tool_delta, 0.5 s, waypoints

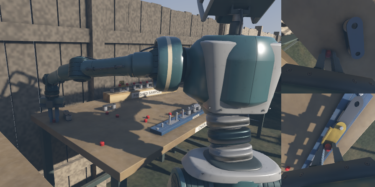R 411 349 1235, 0 100 1, 100 0 5, 25. L -430 403 970, 1 100 0, 100 -1 4, 18. Base. Camera 417, 1 25 97, 100 -3 0

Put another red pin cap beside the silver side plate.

R500500492499499499500 L507535455500500500482 B500500500
